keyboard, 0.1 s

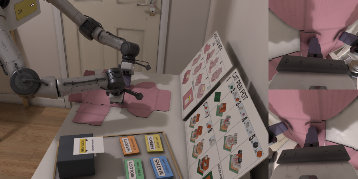R -48 652 1010, 8 87 49, -16 49 -86, 0. L -22 651 1163, -8 87 -49, -15 -49 -86, 0. Base. Camera 1473, 1 51 86, 100 -3 0

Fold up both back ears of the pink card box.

R> d1 r20 k3 L> a1 r20 w2 i3 l1
